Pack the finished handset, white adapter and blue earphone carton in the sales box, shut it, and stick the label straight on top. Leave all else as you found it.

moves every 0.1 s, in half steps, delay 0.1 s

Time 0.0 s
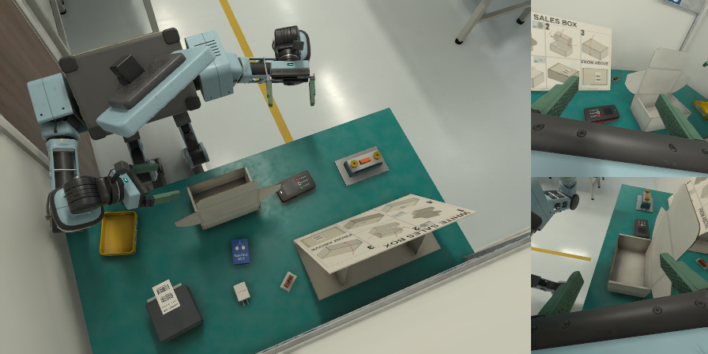C568 R446754349575553539559471425110e367792335 L529750406504511401400501497110e540817487

hold
R500498500 L500496500
R500490500e492486500 L501490502e500492500
R499480502e486472502 L499482502e498484501
R499472502e485464504 L499472502e497474503
R499466502e488458508 L498466501e497466503
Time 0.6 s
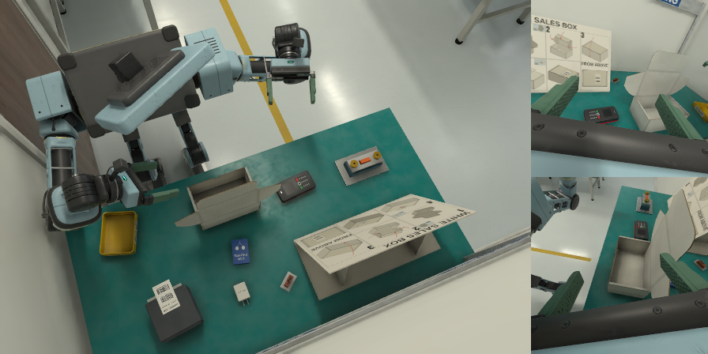C568 R446750349575553539559471425110e365786335 L529746407503510401400501497110e540813487

R500458500e488450508 L500460500e497460505
R500452500e488444508 L500452500e500454506
R496444499498500499500e488438508 L498444501e502446506
R493448498e489442507 L494446502499500498500e500450506
R495512497502500499500 L494510502500500500500e499514498 B500500500
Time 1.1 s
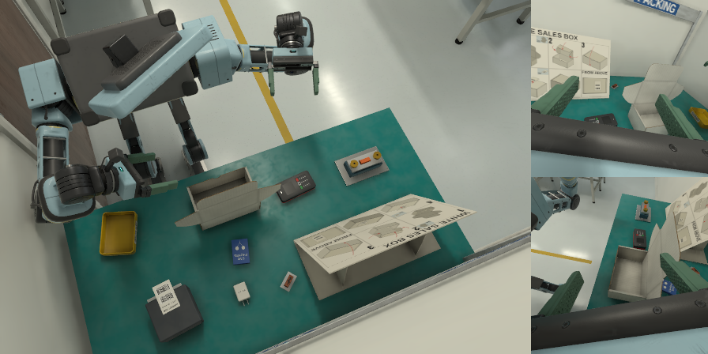C568 R447741350575553540560471425110e363776337 L530739406503512401400501497110e540803488

R495506495502500499500 Le499508498
hold
L497496497
hold
R498500499
Re513508503
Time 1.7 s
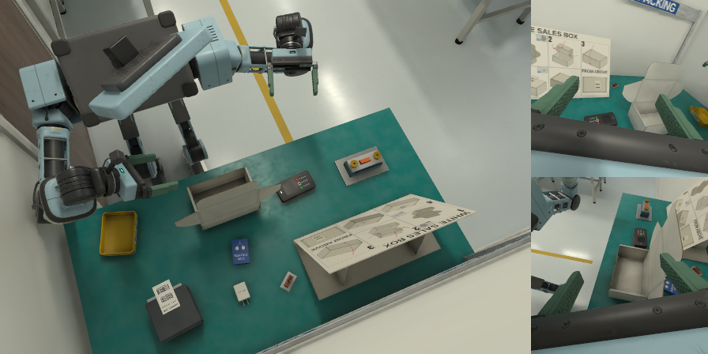C568 R447741350575552540560472425110e364777337 L529738408504511401400501496110e540804488

hold
Re516510504
hold
hold
hold
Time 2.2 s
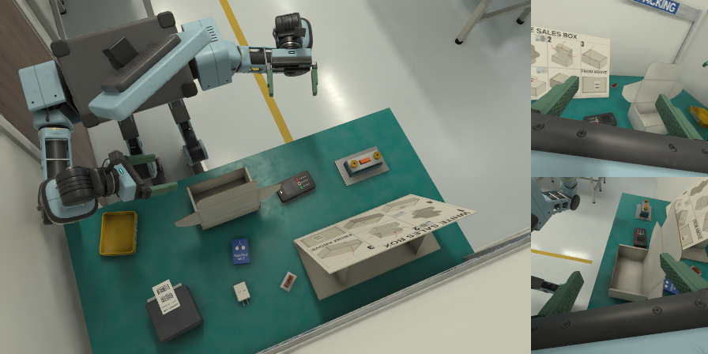C568 R447742350575552540560472425110e367779337 L529738407504511401400501496110e540804488

hold
B500501500
B500506500
B500513500
B499519500
B499525501
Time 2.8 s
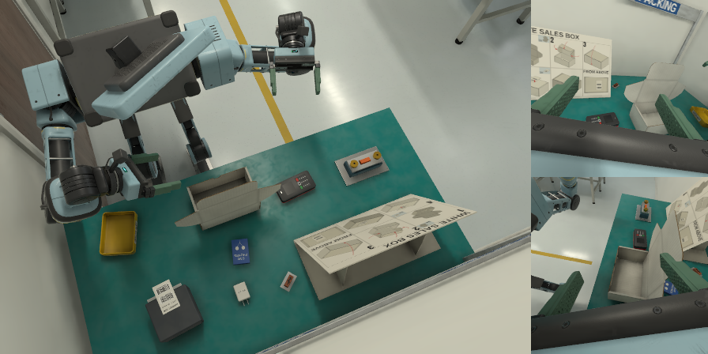C568 R450742351575552540560472425110e369779338 L532738408504511401400501496110e542804489

B499529501
B499531501
B498533501
B498533501
B499531500
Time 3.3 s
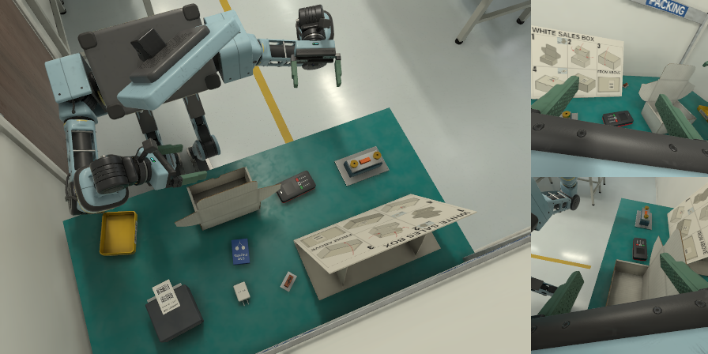C568 R466742358575552540560472425110e384779345 L548738416504511401400501496110e557804496

B499526500
B499522500
B499516501
B500509501
hold
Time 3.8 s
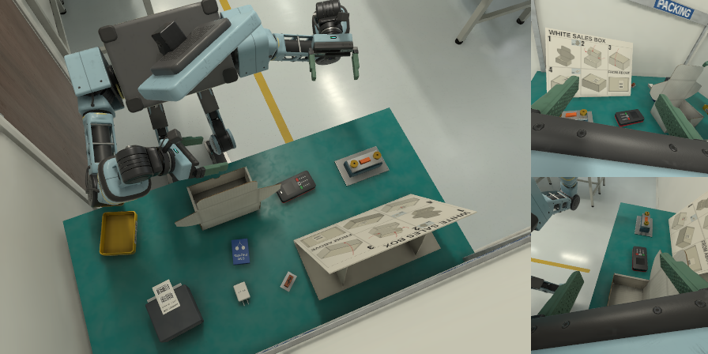C568 R478742364575553541560472425110e397779350 L560738422504511401400501496110e569804502

hold
hold
hold
hold
hold
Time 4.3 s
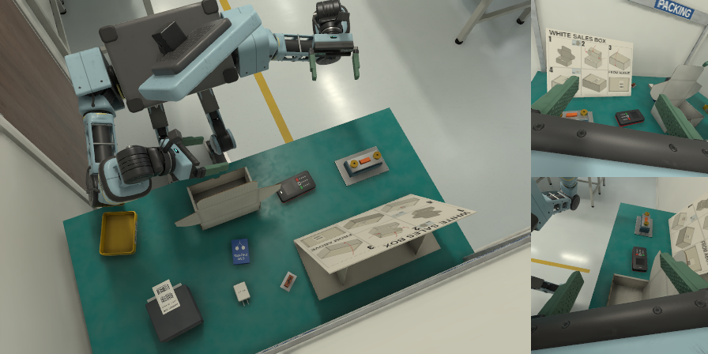C568 R477742364575552541560472425110e398779350 L559738421504511401400501496110e570804502

hold
R500496500 L500496500
R501488502e492482500 L501488502e500490500
R499476502e484468502 L499478502e498480501
R496468501e485460504 L499468502e496472501
R500462500e487454506 L498462501e497464503
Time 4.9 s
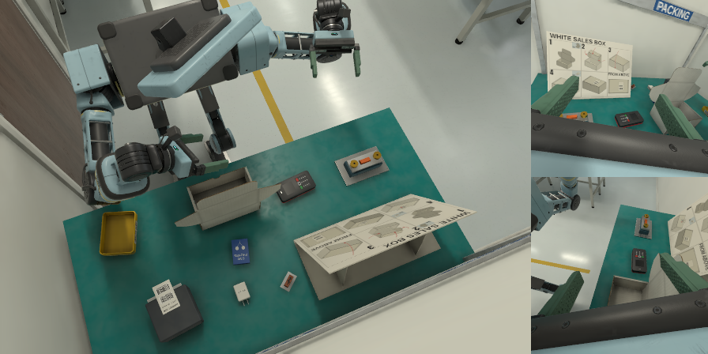C568 R477737364575553541560471426110e395772351 L559733422504511401400501496110e570799502

R502454499e487446506 L500454500e499456504
R500448500498500501500e489440505 L500448500500500500500e502448506
R498444501e491440507 L500444500e504444505
R500448500e493444506 L500448500e504448505
R500458500e493454506 L500458500e499458504
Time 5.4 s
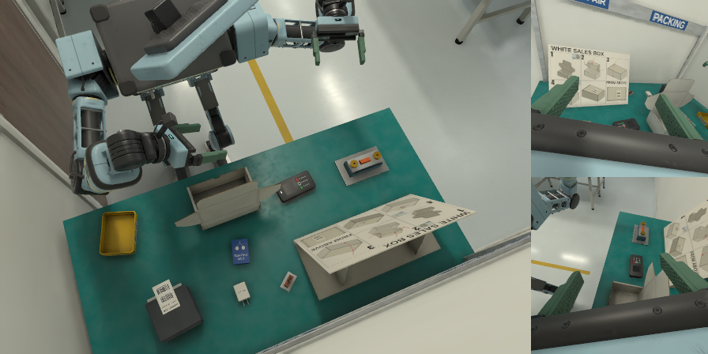C568 R477722364575553540560471426110e393756353 L559719422504510401400501496110e570785503

R500458500e493454506 L500458500e499460502
R500456500e493452506 L500456500e499458502
R500456500e495452505 L500456500e499456502
R500456500e495454505 L500456500e499458502
R502456499e495452505 L500456500e499458502
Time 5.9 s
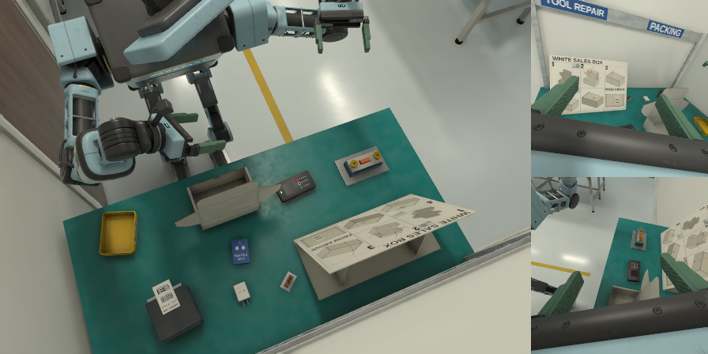C568 R477711364575553540560471426110e392745354 L559708422504510401400501496110e570775504

R500456500e493452506 L500456500e499458502
R500452500e493450506 L500454500e499454502
R500452500499500498500e493450506 L500454500e499456502
R500454500e493452506 L500454500498500499500e499456502
R500460500e495456505 L500460500e499462502
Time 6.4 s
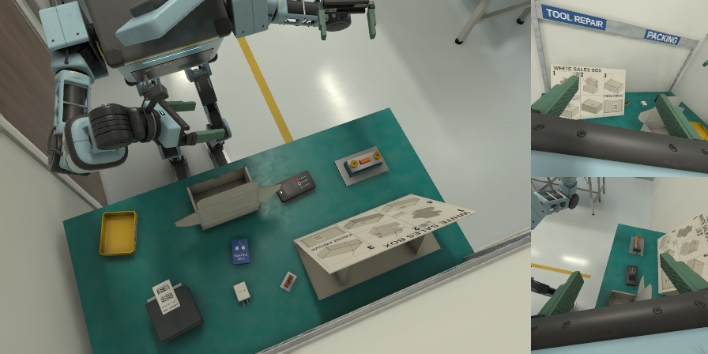C568 R477697364575552540560470426110e390729356 L559694422504510401400501496110e570760505

R500466500e496462507 L501466502500500500500e499466502
R500464500e496458507 L501462502e498462501
R500460500e494454510 L500460500e496460501
R500460500e492452510 L500460500e495460504
R500462500e492450510 L499462498e495460504
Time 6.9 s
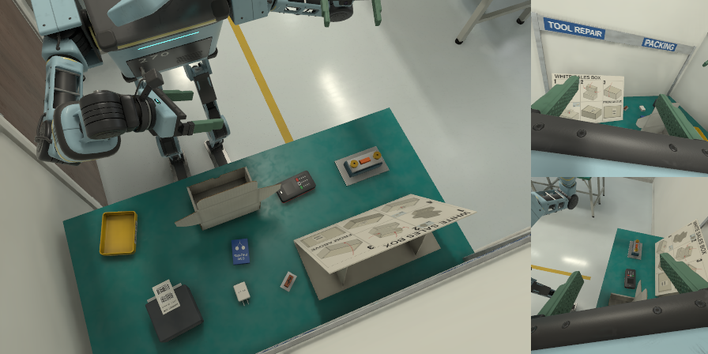C568 R477686364575552540560470426110e389716359 L559683422504510401400501496110e569749505

R500468500e491456513 L499466498e494464502
R501476498e491464513 L501476498e490474501
R501488496501500502500e492474510 L501488498502500501500e492484500
R501500496502500501500 L501498498
R501504498 L501502498
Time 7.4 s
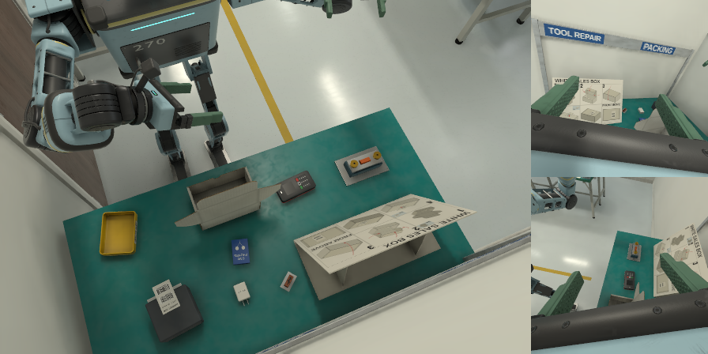C568 R477682364575552541560472426110e387708361 L559678421504511401400501496110e567743506

hold
hold
hold
hold
L498498499
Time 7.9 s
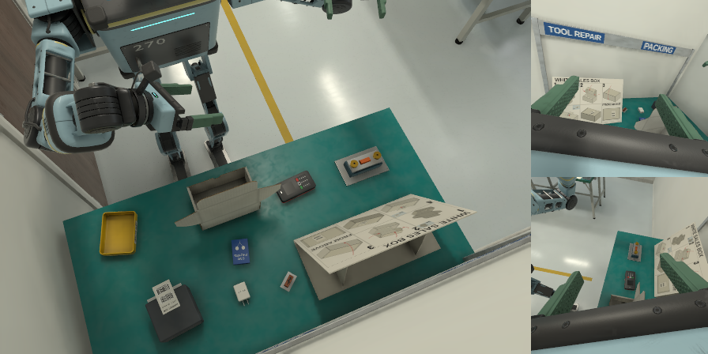C568 R477682364575552541560472426110e387709361 L559678421504511401400501496110e567743506

L495498495500504500500
L488498493498508501500
R500498500 L482498488497512503500
L475498484495518504500
L468496480491524505500
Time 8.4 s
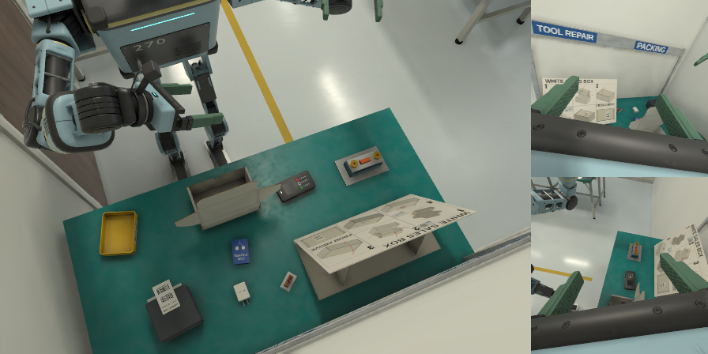C568 R477682364575552541560472426110e387709361 L555678419495509401400499505110e567744504

L463494479489528507500e497510488
L459492478489530511500e497508490
L456488477487532514500e498510484
L454482477483534515500e497514476
L457476479479534520500e496516476
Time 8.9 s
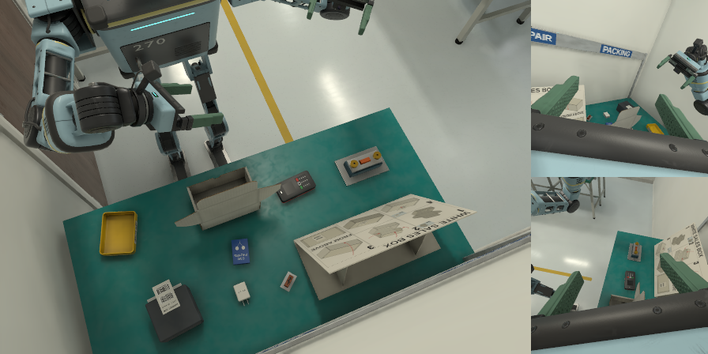C568 R477682364575552541560472426110e387709361 L545676413469497405405492531110e567746501

L460474482478534525500e494518477
L466468482477534529500e495518472
L478466479477532535500e494518471
L489464476476530542500e492518469
L503464472477524546500e490518465
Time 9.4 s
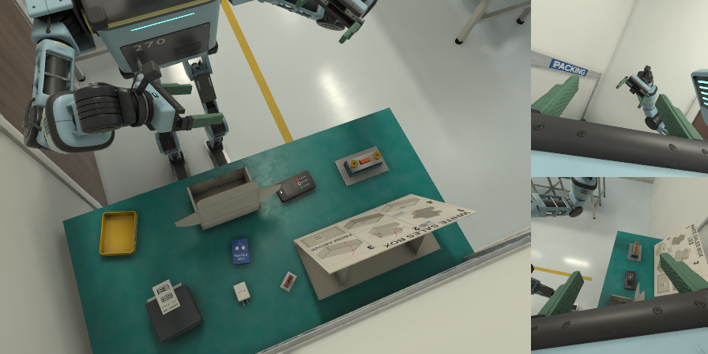C568 R477682364575552541560472426110e387709361 L536668407447466423425477562110e566750494

L517470464481520551500e490518463
L530482450489516557500e490518463
L540494435496510559500e487516462
L549512420502504562500e487516460
L548534404513502561500e487514460
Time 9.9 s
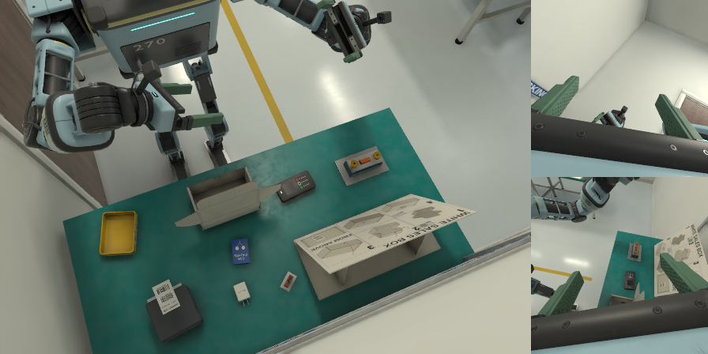C568 R477681364575552541560471426110e387708361 L544662394464433435454452575110e563755484

L542560389524500558500e486512458
L533584379534496555500e484510459
L517610373543496550500e484508459
L494638367554498545500e484506459
L472660375562500537500e484504459
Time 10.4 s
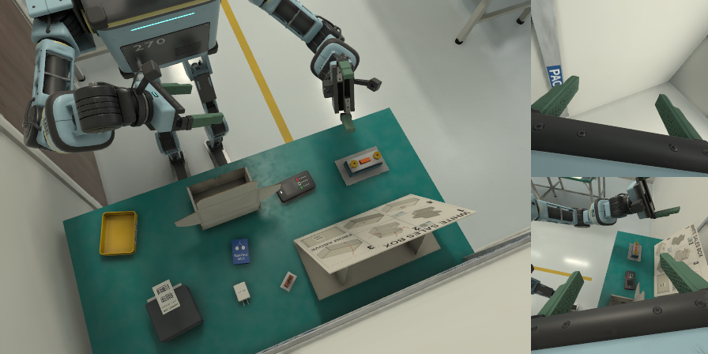C568 R477682364575552541560472426110e387708361 L552685361499446416487416554110e559758472

L449674390568504527500e485502461
L433674408570504514500e486494456
L425662425569504495500e488486449
L431650444569506487500e490478447
L450640462568504498500e490476449
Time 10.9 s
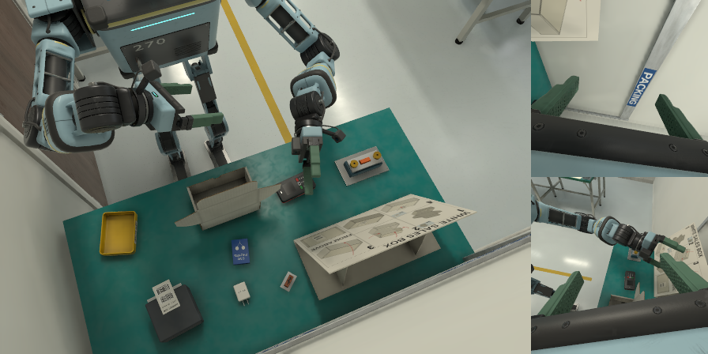C568 R477682364575552541560472426110e387709361 L534735334501514401498401486110e553757456

L466624480565500509500
L472614497564498514500
L485602514562496514500
L513600540562488520500e503474482
L535594561561480525500e514476498
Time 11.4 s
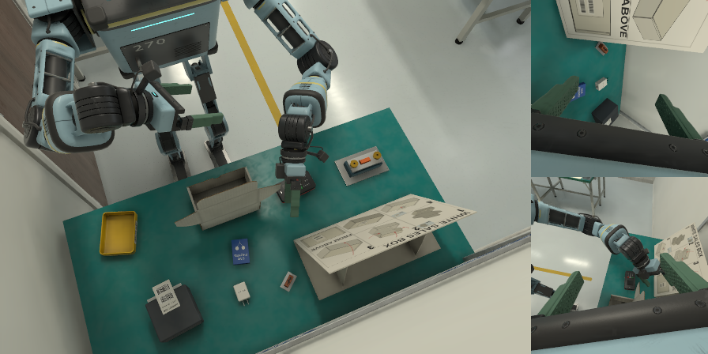C568 R477682364575552541560472426110e387709361 L529764334499563423508423437110e551752447

L540580570556480524500e514482505
L530568571552482523500e512486505
L525552568547482520500e512486505
L520540565542484517500e509488504
L515528560538488517500e507490504
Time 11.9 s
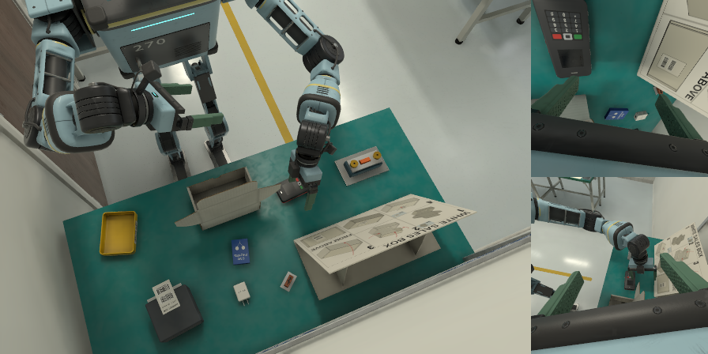C568 R477682364575552541560472426110e387709361 L538783353493592462535466412110e554747448

L510520553531490516500e507490504
L509516547527490513500
L506510538524492510500
L504506528519496507500
L501502520512498505500
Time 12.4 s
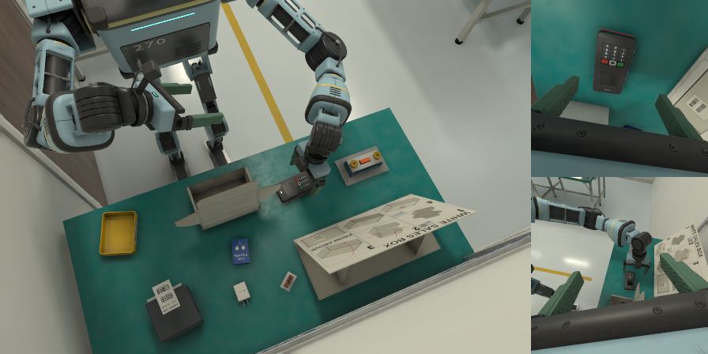C568 R477682364575552541560472426110e387709361 L540788366483598486545495411110e556745449

L501502512507498502500
hold
L500500500
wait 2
L496518501500500500485
L492538500
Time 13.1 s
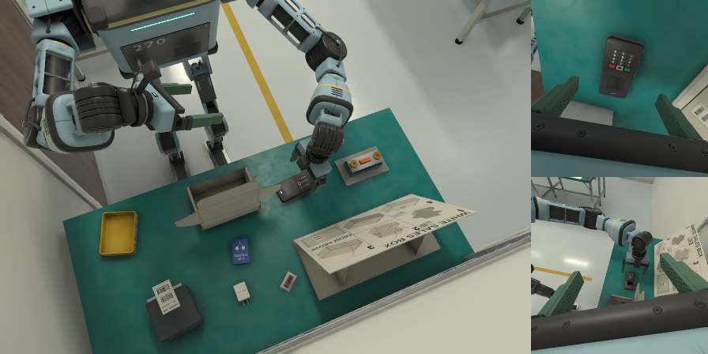C568 R477682364575552541560472426110e387709361 L541788368482598491546500411110e556745449

L490554501
L489558499500502500500
L489560497
L489556497
L491546496e491512498
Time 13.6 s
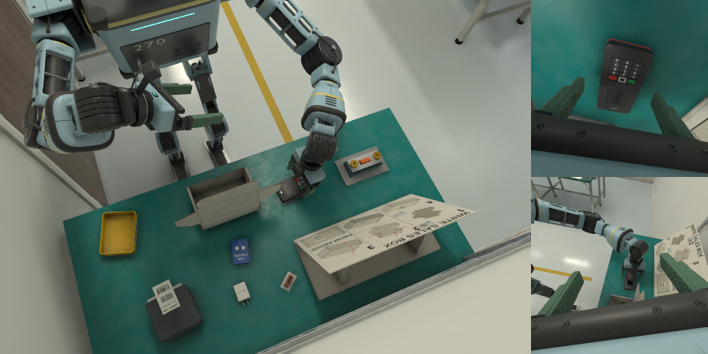C568 R477682364575552541560472426110e387709361 L538802368482598491545500411095e553751449

L495534497
L497516497
hold
L500500500
hold
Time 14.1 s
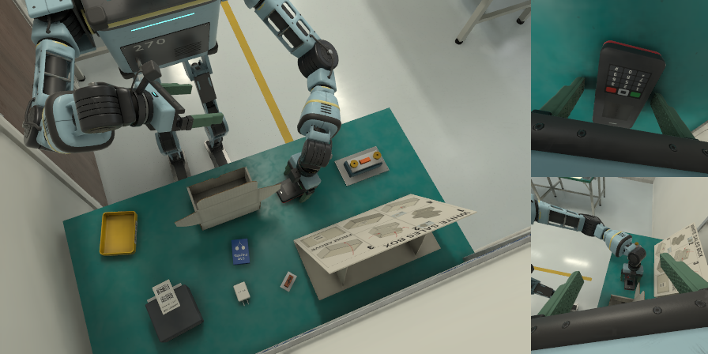C568 R477682364575552541560471426110e387709361 L536810367482598491545500411095e551753449

L500500500500500500460
L500500500500500500460
L500500500500500500460
L500500500500500500460
L500500500500500500460
L500500500500500500490
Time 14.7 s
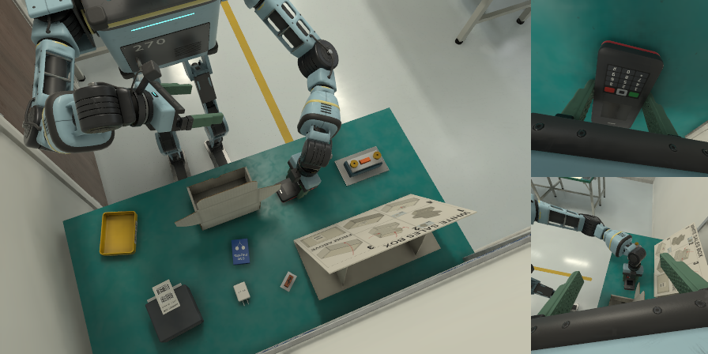C568 R477682364575552541560472426110e387709361 L536810367482598491545500411064e551753449

L500496500500500500490
L500476500500500500490
L496452501
L483434507
L465430516
L444434524500502500500
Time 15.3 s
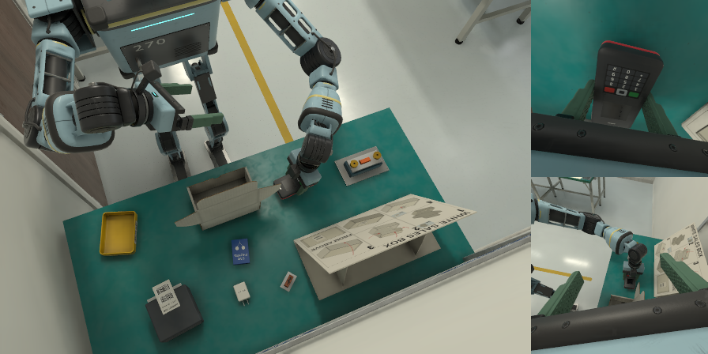C568 R477682364575552541560472426110e387709361 L535801368482598491545500411064e553750449

L426444526501504502500
L413456516501504502500
L406466499501504502500
L407480478500506500500
L408494461500506500500
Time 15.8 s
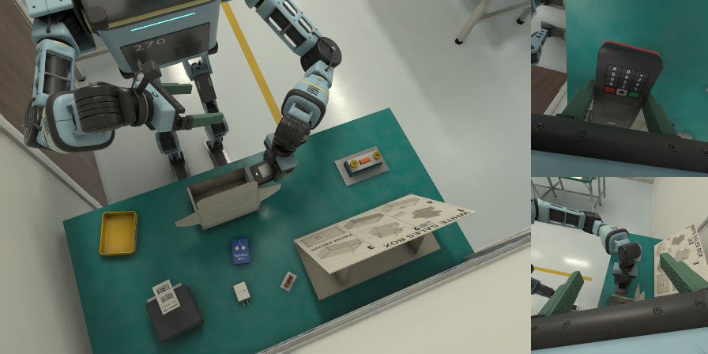C568 R477682364575552541560472426110e387709361 L512786371481598491543500410064e549750444

L408498453500506500500
L410500452500506500500
L413498455500504500500e441488444
L419496462500504500500
L436494470
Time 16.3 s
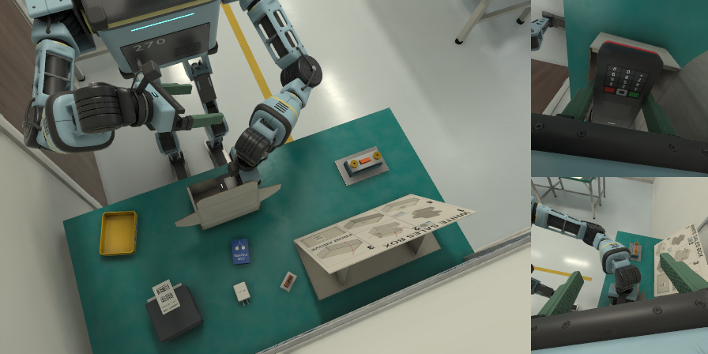C568 R477682364575552541560472426110e387708361 L487785359481598493538500407064e533748427

L455496479498502501500
L476496490
hold
hold
hold
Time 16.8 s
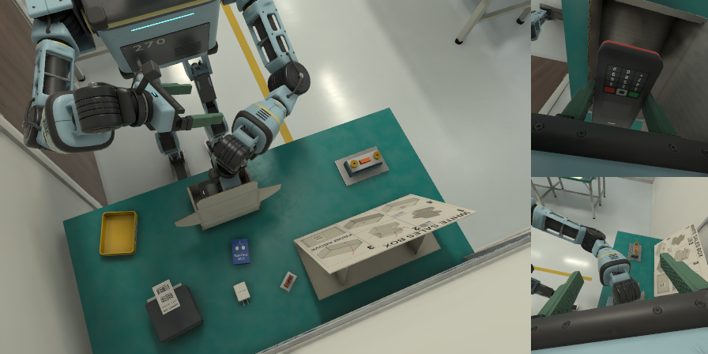C568 R477682364575552541560472426110e387709361 L479785355481598492537500407064e528747424

L503522495
L504544491
L504558491
L504562493
L503566495500500500500
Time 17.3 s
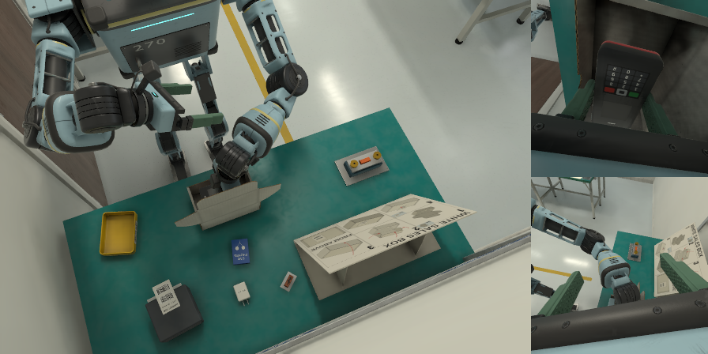C568 R477682364575552541560472426110e387709361 L479793354481598492536500407064e526750425

L501562498
L500554500
L500540500
L500522500
hold
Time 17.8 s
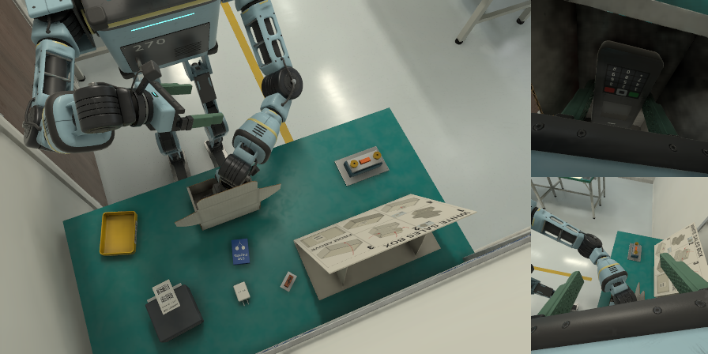C568 R477682364575552541560472426110e387709361 L480809353481598493536500407064e523756427

hold
hold
L500502500500500500510
L500502500500500500508
hold
hold
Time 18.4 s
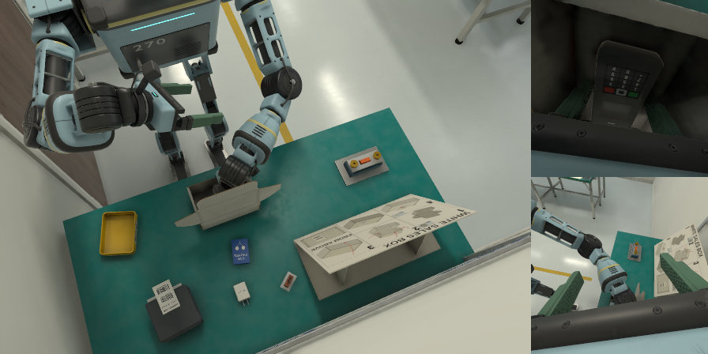C568 R477682364575552541560472426110e387709361 L480809353481598493536500407072e523756427

L500488500
L500464500
L500434500
L499412504
L500404515e525464493
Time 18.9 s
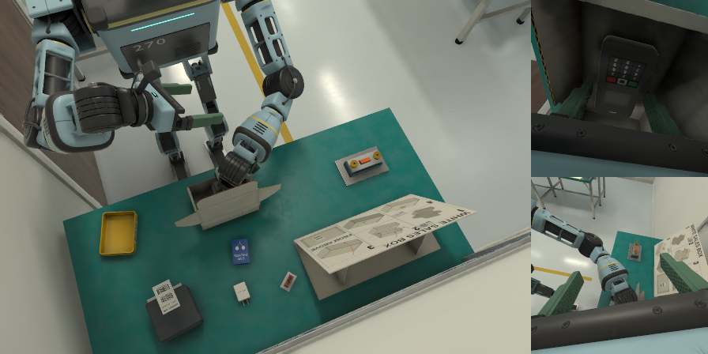C568 R477682364575552541560472426110e387709361 L480801353481598492536500407072e525753426

L505408528499498502500
L520434549498496507500
L535470573496494509500
L547496587497494511500
L552502590495494514500
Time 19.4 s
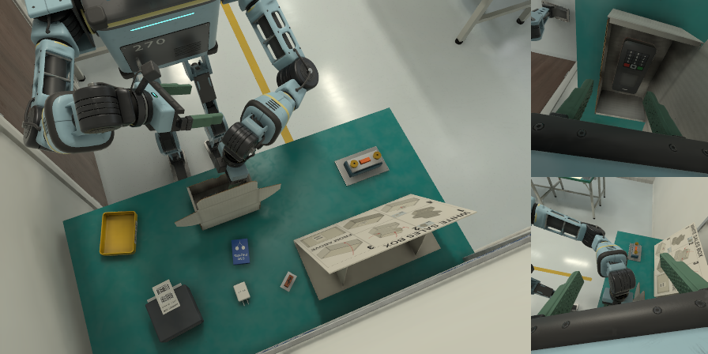C568 R477682363575552541560472426110e387709361 L485782367476597489540499408072e541752436

L559504573495492514500
L574504542495492514500
L572504513497494511500
L559502494498496507500
L537502490497498505500
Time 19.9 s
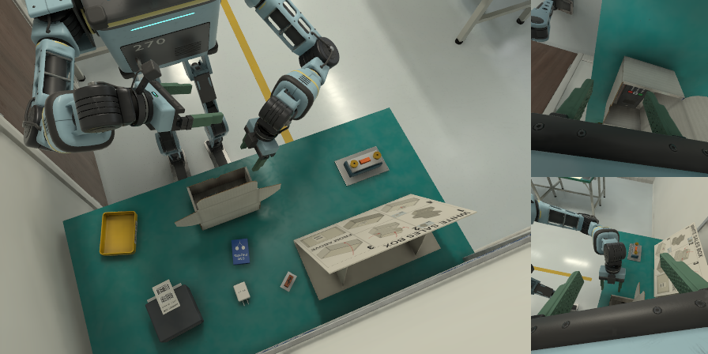C568 R478682364575552541560471426110e387709361 L503782379467593483546500411072e554754455

hold
L504500499
hold
L500500500
B503499503
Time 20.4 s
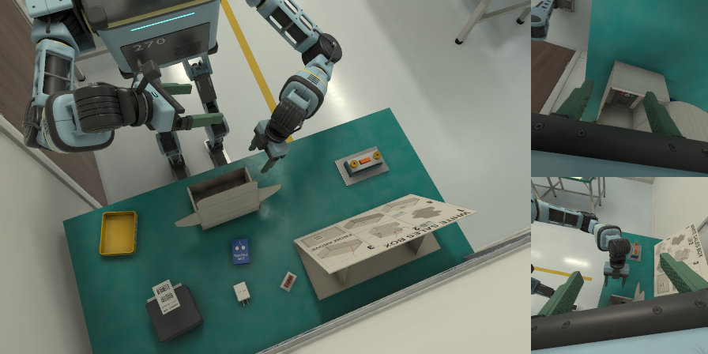C568 R477682364575552541560472426110e387708361 L506782378465592482546500411072e555754456

B513498512
B527496524
B540495536
B550494545
B556493551
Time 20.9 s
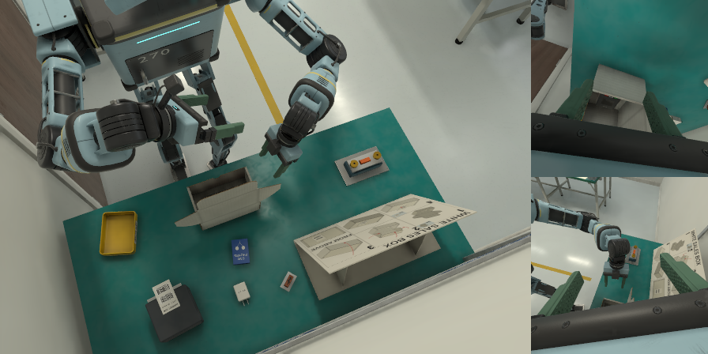C568 R493682353570552548568471432110e404709341 L520782371468592478555499417072e561754453

B559493554
B559494554
B555494550
B546494543
B535496533
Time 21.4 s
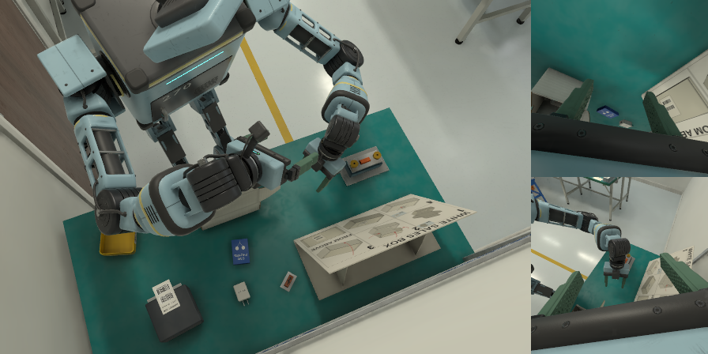C568 R524682339560552560579472446110e434708314 L547783361472592473569500428072e571754450

B523497522
B510499510
hold
hold
hold
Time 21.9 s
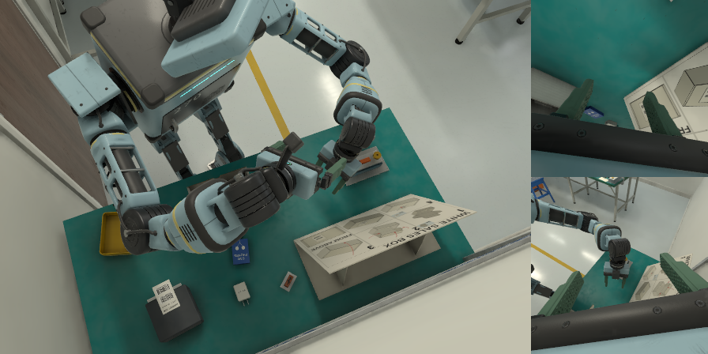C568 R533682337557552564582472450110e449708304 L555782360473592471573500432072e575754450

hold
hold
hold
hold
hold
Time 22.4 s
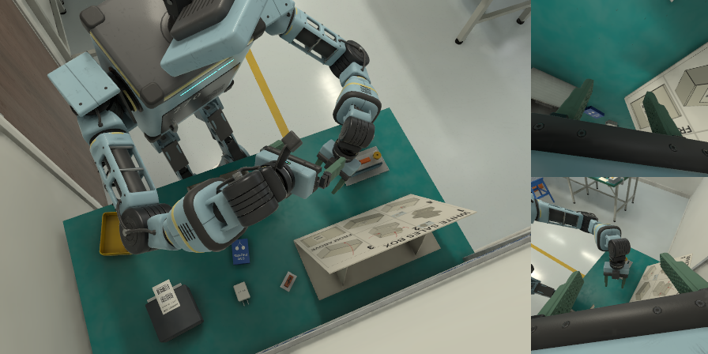C568 R533682337557552564582472450110e449709305 L555782360473592471573500432072e575754450

hold
R501498504504500501500
R503494510508502500500
R504492515511502501500e495498497
R505488519515502502500e491496496
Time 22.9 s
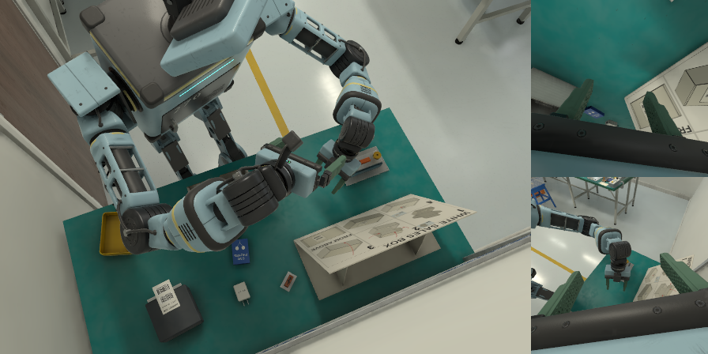C568 R534680339557549566582475448110e449709304 L555782360473592471573500432072e575754450

R506486521519504503500e493498496
R506482523524504504500e491500496
R507480527531506506500e491502496
R506474529535506507500e488500495
R507478531538506510500e490502494
